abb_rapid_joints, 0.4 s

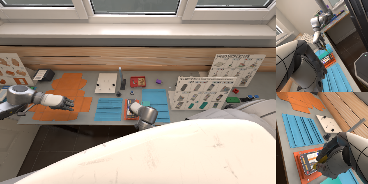R joints -13 20 -52 123 -17 -66 31, 347 -67 119, 1 1 -100, 92 39 2, 4, tips 17 42 133, 26 62 135, 7 63 135, -11 36 73. L joints 42 73 -79 87 -35 64 60, 452 303 240, -9 -29 -95, 30 91 -30, 0, tips 23 -48 87, 19 -50 134, 6 -47 80, -11 -44 71. Torso joints 917. Base. Head -18 60. Camera 116 -17 836, 47 -16 -87, -31 -95 0
T_ROB_R: MoveAbsJ [-13.4,19.9,-52.3,123.1,-16.5,-65.7,30.8], vmax, fine, tool0;
T_ROB_R: g_MoveTo 3.9;
T_ROB_R: Set_thumb [17.3,42.0,132.7];
T_ROB_R: Set_index [25.5,61.7,134.7];
T_ROB_R: Set_middle [6.9,62.5,134.5];
T_ROB_R: Set_ring [-10.5,35.7,72.8];
T_ROB_L: MoveAbsJ [41.9,72.7,-78.6,86.6,-34.9,63.6,60.0], vmax, fine, tool0;
T_ROB_L: g_MoveTo 0.0;
T_ROB_L: Set_thumb [22.5,-47.8,86.5];
T_ROB_L: Set_index [18.8,-50.4,134.1];
T_ROB_L: Set_middle [6.2,-46.7,79.9];
T_ROB_L: Set_ring [-10.7,-43.5,71.1];
Set_torso [916.9];
Set_base [0.0,0.0,0.0];
Set_head [-18.1,59.9];

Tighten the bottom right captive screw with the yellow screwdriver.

T_ROB_R: MoveAbsJ [8.0,40.7,-62.7,126.7,22.8,-53.8,4.1], vmax, fine, tool0;
T_ROB_R: g_MoveTo 0.0;
T_ROB_R: Set_thumb [20.8,60.6,125.3];
T_ROB_R: Set_index [23.9,52.4,131.5];
T_ROB_R: Set_middle [6.4,52.6,129.9];
T_ROB_L: MoveAbsJ [41.8,72.7,-78.6,86.5,-34.8,63.7,59.8], vmax, fine, tool0;
T_ROB_L: Set_thumb [23.0,-47.8,86.6];
T_ROB_L: Set_index [17.6,-51.3,134.4];
T_ROB_L: Set_middle [6.2,-46.7,79.8];
T_ROB_L: Set_ring [-10.6,-43.5,71.0];
Set_head [-17.9,59.9];
